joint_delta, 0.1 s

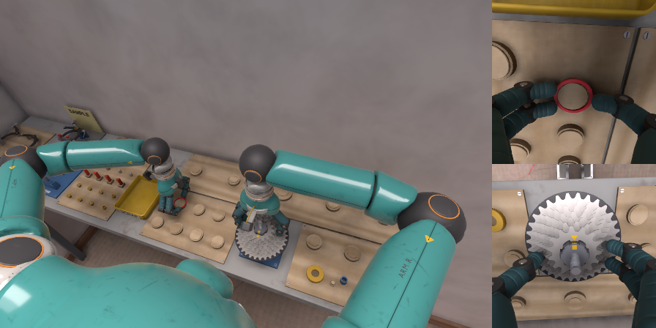R joints 85 43 -64 120 89 -94 2, 341 -50 110, -1 3 -100, -2 100 3, 73, tips 0 -46 146, 12 45 147, -12 45 146. L joints 65 69 -66 116 -100 81 60, 391 247 8, -1 -1 -100, 100 -1 -1, 35, tips 0 27 129, 12 -25 130, -12 -25 131. Torso joints 482. Base. Camera 14 -206 749, 59 31 -74, 36 -93 -10

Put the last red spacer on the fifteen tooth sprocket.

R506501505500509495501501t500500500i500501500m500501500 L500500500499500500499485t500497499i500503499m500505498 B500500500
